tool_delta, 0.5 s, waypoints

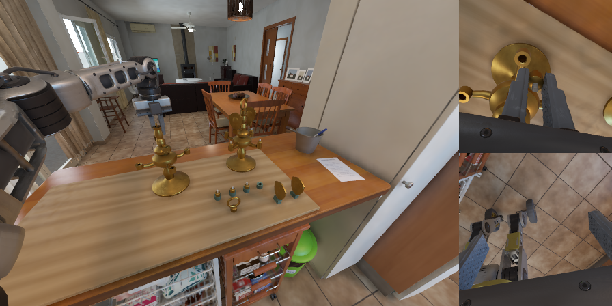R 386 212 86, 0 100 0, 94 0 -35, 110. L -262 229 531, 0 100 0, 83 0 56, 16. Base. Head 20 31. Camera 429, 0 52 85, 100 0 0

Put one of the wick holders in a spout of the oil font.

R499500500 L500483538500500500484 B500500500
